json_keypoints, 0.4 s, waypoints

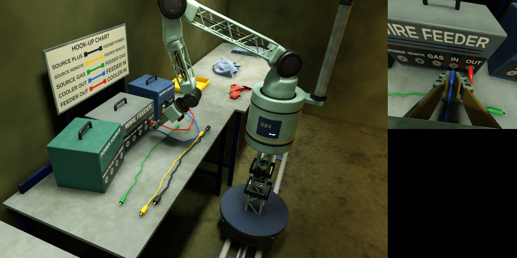R 304 -625 81, 1 -68 -73, -100 -2 0, 16. Base. Camera 1588 153 1006, -78 -32 -53, -40 91 4
{"arm": {"points": [302.6, -543.3, 169.0, 322.1, -624.8, 81.3, 285.7, -625.4, 81.3]}, "base": [0.0, 0.0, 0.000]}

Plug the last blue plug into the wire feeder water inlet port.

{"arm": {"points": [302.3, -545.5, 167.9, 313.7, -627.1, 80.1, 293.7, -627.4, 80.1]}, "base": [0.1, 0.0, 0.000]}
